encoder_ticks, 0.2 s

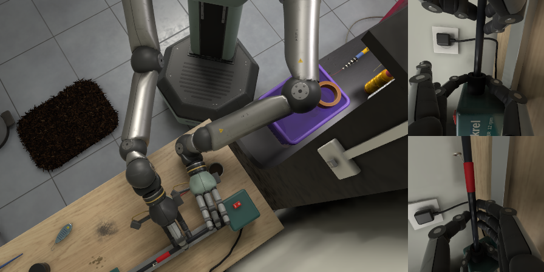R joints 49 -18 7 53 -29 -48 169, 834 91 68, 64 60 -48, -35 -33 -88, 8, tips 0 -18 144, 23 8 146, 0 8 147, -23 7 146. L joints 79 18 -107 79 -25 -97 137, 762 173 71, 83 55 -4, -4 -1 -100, 26, tips 0 24 144, 23 -86 142, 0 -20 145, -23 -78 145. Torso joints 587. Camera 771 132 1011, -26 -5 -97, -21 98 1
2608,1839,2129,2649,1718,1503,3969,8,0,-18,144,23,8,146,0,8,147,-23,7,146,2943,2251,833,2944,1762,948,3606,26,0,24,144,23,-86,142,0,-20,145,-23,-78,145,587

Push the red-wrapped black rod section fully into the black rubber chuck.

2607,1839,2128,2648,1720,1504,3968,0,0,10,130,23,-7,139,0,-8,139,-23,-8,139,2944,2253,833,2947,1761,947,3606,11,0,-5,131,23,-86,142,0,18,125,-23,-78,145,588
